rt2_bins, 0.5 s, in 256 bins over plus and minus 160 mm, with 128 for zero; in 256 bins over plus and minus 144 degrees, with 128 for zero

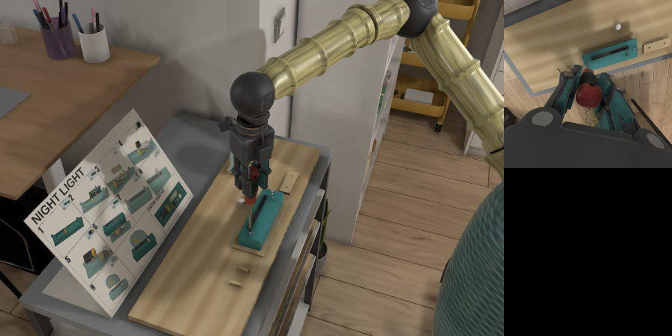R 634 133 244, 2 -1 -100, -37 -93 0, 31. Camera 174 845 1026, 41 -63 -66, -84 -54 0

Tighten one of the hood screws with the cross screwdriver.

0 128 128 128 128 128 175 255
